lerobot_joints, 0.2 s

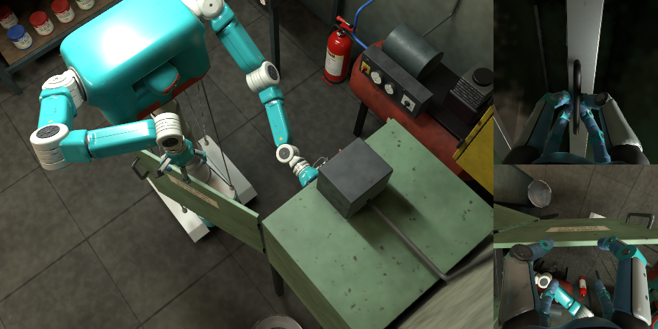R joints 115 46 -90 91 120 -86 -89, 448 -110 254, 0 1 -100, -89 45 0, 86, tips 0 -50 123, 49 0 123, 0 50 123, -49 0 123. L joints 43 15 -37 47 -78 -28 -15, 736 216 2, 100 0 0, 0 72 70, 3, tips 0 8 121, 7 0 121, 0 -8 121, -7 0 121. Torso joints 638. Camera 1061 -229 1479, -37 19 -91, 61 79 -8
{"right_j1.pos": 115.0, "right_j2.pos": 46.4, "right_j3.pos": -89.9, "right_j4.pos": 90.6, "right_j5.pos": 119.7, "right_j6.pos": -85.9, "right_j7.pos": -89.0, "right_grip.pos": 68, "right_thumb_x.pos": 0.0, "right_thumb_y.pos": -49.6, "right_thumb_z.pos": 123.0, "right_index_x.pos": 49.3, "right_index_y.pos": 0.0, "right_index_z.pos": 122.9, "right_middle_x.pos": 0.0, "right_middle_y.pos": 50.0, "right_middle_z.pos": 122.9, "right_ring_x.pos": -49.3, "right_ring_y.pos": 0.0, "right_ring_z.pos": 122.9, "left_j1.pos": 43.2, "left_j2.pos": 15.2, "left_j3.pos": -36.6, "left_j4.pos": 46.6, "left_j5.pos": -77.6, "left_j6.pos": -27.7, "left_j7.pos": -15.3, "left_grip.pos": 2, "left_thumb_x.pos": 0.0, "left_thumb_y.pos": 8.3, "left_thumb_z.pos": 121.4, "left_index_x.pos": 7.5, "left_index_y.pos": 0.0, "left_index_z.pos": 120.9, "left_middle_x.pos": 0.0, "left_middle_y.pos": -7.8, "left_middle_z.pos": 120.9, "left_ring_x.pos": -7.1, "left_ring_y.pos": 0.0, "left_ring_z.pos": 121.0, "t1.pos": 637.6}

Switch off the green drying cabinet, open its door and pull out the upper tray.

{"right_j1.pos": 115.0, "right_j2.pos": 46.4, "right_j3.pos": -90.0, "right_j4.pos": 90.6, "right_j5.pos": 119.7, "right_j6.pos": -85.9, "right_j7.pos": -88.9, "right_grip.pos": 68, "right_thumb_x.pos": 0.0, "right_thumb_y.pos": -49.3, "right_thumb_z.pos": 123.3, "right_index_x.pos": 50.5, "right_index_y.pos": 0.0, "right_index_z.pos": 123.0, "right_middle_x.pos": 0.0, "right_middle_y.pos": 50.5, "right_middle_z.pos": 123.0, "right_ring_x.pos": -50.5, "right_ring_y.pos": 0.0, "right_ring_z.pos": 123.0, "left_j1.pos": 43.2, "left_j2.pos": 15.2, "left_j3.pos": -36.5, "left_j4.pos": 46.7, "left_j5.pos": -77.5, "left_j6.pos": -27.7, "left_j7.pos": -15.3, "left_grip.pos": 1, "left_thumb_x.pos": 0.0, "left_thumb_y.pos": 8.1, "left_thumb_z.pos": 122.1, "left_index_x.pos": 7.5, "left_index_y.pos": 0.0, "left_index_z.pos": 121.5, "left_middle_x.pos": 0.0, "left_middle_y.pos": -6.8, "left_middle_z.pos": 120.9, "left_ring_x.pos": -6.1, "left_ring_y.pos": 0.0, "left_ring_z.pos": 121.1, "t1.pos": 637.6}
